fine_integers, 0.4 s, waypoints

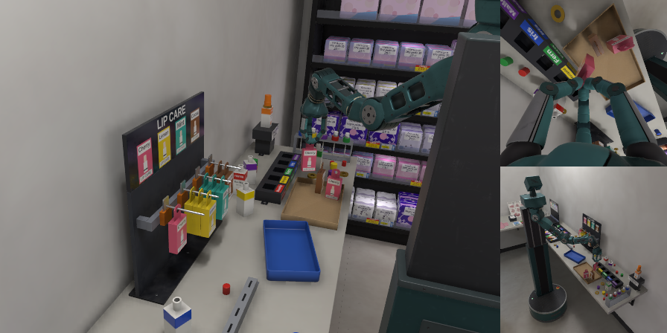R 523 400 208, 0 0 -100, -91 -41 0, 0, tips 0 -10 153, 7 4 152, -7 4 152. Base. Camera -860 232 708, 88 25 -41, 29 -96 5
52345,40027,20752,-26330,17113,-39,32,0,-977,15290,660,381,15171,-692,400,15156,0,0,0

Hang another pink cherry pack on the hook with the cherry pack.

48289,40441,27152,-26845,16358,3,0,0,103,14788,59,-320,14671,-99,-296,14744,10,0,-1
